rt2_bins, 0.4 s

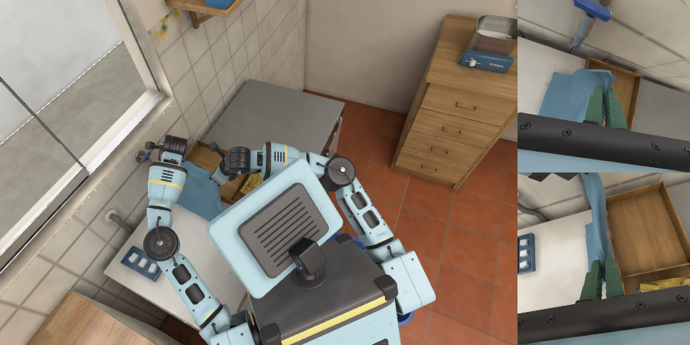R 608 149 1096, 47 43 -77, 67 -74 -1, 7. L 753 271 1099, 54 17 -82, 66 -69 29, 6. Base. Camera -86 140 2023, 56 -13 -82, -35 -93 -10

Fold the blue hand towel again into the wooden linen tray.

0 140 133 159 136 111 130 241 138 135 159 122 108 135 241 128 128 128
